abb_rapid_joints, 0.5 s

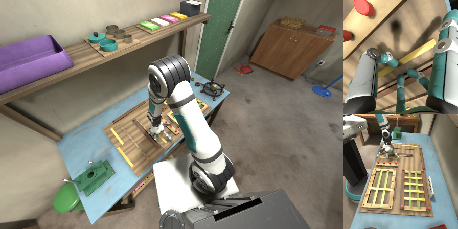R joints -22 39 123 0 18 -96, 444 155 36, 0 0 -100, -46 89 0, 29, tips 0 -23 132, 112 -36 130, 13 18 133, -13 18 132, -113 -37 129. Torso joints 785. Base. Camera 12 168 881, 56 -16 -81, -27 -96 0
MoveAbsJ [-21.9,39.0,123.3,-0.1,17.6,-95.6], vmax, fine, tool0;
g_MoveTo 29.4;
Set_thumb [0.0,-22.8,132.1];
Set_index [111.6,-36.2,130.4];
Set_middle [13.4,18.5,132.5];
Set_ring [-13.0,18.4,132.2];
Set_little [-113.2,-37.1,128.8];
Set_torso [784.6];
Set_base [0.0,0.0,0.0];

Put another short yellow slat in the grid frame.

MoveAbsJ [-22.0,43.1,121.6,-0.1,15.2,-95.6], vmax, fine, tool0;
g_MoveTo 29.5;
Set_thumb [0.0,-22.7,132.1];
Set_index [113.3,-36.9,128.6];
Set_middle [13.4,18.6,132.5];
Set_ring [-13.1,18.5,132.2];
Set_little [-113.3,-37.2,128.6];
